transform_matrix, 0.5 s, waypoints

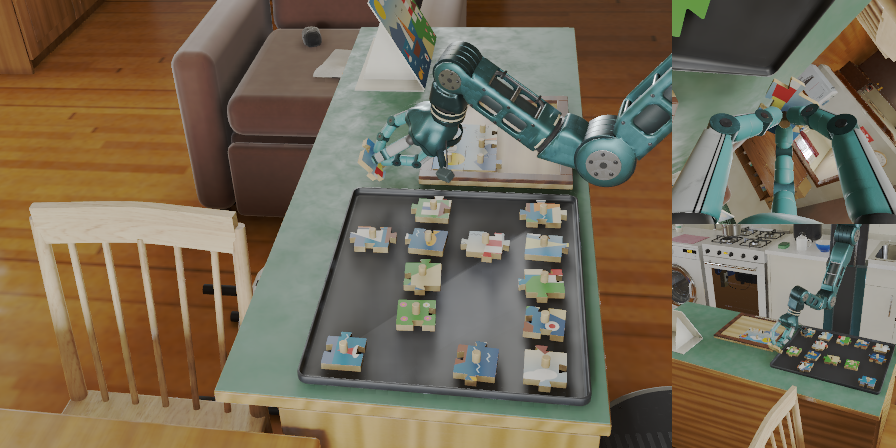R 599 -234 94, 73 -31 -60, 65 4 76, 7, tips 0 -11 152, 11 6 152, -11 6 151. Base. Camera 618 1096 879, 5 -82 -57, -100 0 -7
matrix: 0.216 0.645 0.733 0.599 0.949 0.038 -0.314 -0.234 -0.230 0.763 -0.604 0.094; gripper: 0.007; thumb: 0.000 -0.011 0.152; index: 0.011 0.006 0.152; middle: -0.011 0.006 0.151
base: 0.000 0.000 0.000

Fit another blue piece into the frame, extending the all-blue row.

matrix: -0.447 0.773 0.450 0.533 0.708 0.614 -0.350 -0.361 -0.547 0.162 -0.821 0.092; gripper: 0.000; thumb: 0.000 -0.005 0.149; index: 0.002 0.001 0.147; middle: -0.003 0.001 0.147
